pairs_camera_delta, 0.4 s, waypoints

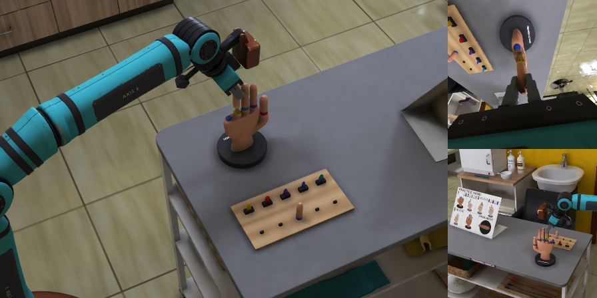R 29 -138 1783, 40 42 82, -51 -64 58, 16. Camera 1480, -4 -66 -75

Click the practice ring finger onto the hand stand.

position x=+0 y=+2 z=+3 rotation rx=+0.2 ry=+0.0 rz=-0.1 grip=-16
